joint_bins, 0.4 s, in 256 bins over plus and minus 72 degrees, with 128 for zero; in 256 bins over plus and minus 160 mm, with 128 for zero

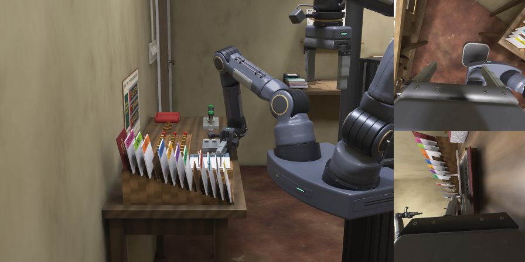R joints 66 48 -25 106 57 95 -96, 244 -394 58, 67 72 -19, -8 -19 -98, 13. L joints 19 -11 18 84 -17 105 -6, 303 326 444, 0 0 -100, 0 -100 0, 110. Torso joints 567. Base. Camera 981 1258 619, -35 -90 -25, -93 37 -1

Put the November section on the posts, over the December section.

130 124 127 118 121 134 131 30 128 128 128 128 128 128 128 255 128 128 128 128
